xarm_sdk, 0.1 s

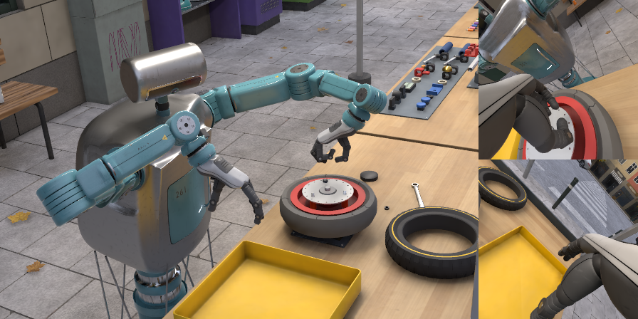R 448 -262 265, 0 0 -100, 100 0 0, 96, tips 15 -12 123, 21 106 124, 4 106 125. L 502 213 163, 0 -1 -100, 91 41 0, 10, tips 18 -29 107, 17 -65 108, 6 -43 74. Base. Camera 1081 -1378 1020, -43 79 -44, 89 45 -8
right.set_servo_cartesian([447.6, -261.6, 265.5, -179.9, -0.1, 89.7])
right.set_gripper_position(850)
right.move_thumb(15.1, -12.1, 123.1)
right.move_index(21.2, 105.7, 124.2)
right.move_middle(4.1, 106.4, 125.3)
left.set_servo_cartesian([502.0, 212.9, 163.4, -179.9, 0.3, 114.0])
left.set_gripper_position(92)
left.move_thumb(17.5, -29.1, 106.6)
left.move_index(17.4, -65.5, 108.0)
left.move_middle(5.9, -43.4, 74.0)
base.move(0.0, 0.0, 0.0)

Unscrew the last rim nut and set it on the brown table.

right.set_servo_cartesian([447.3, -261.9, 265.5, -180.0, -0.2, 89.6])
right.move_thumb(15.0, -12.0, 123.1)
right.move_index(21.2, 105.6, 124.3)
left.set_servo_cartesian([496.7, 190.3, 163.1, -180.1, 0.1, 96.8])
left.set_gripper_position(91)
left.move_index(17.1, -65.6, 107.9)
left.move_middle(5.8, -43.7, 73.7)
base.move(0.0, 0.2, 0.0)
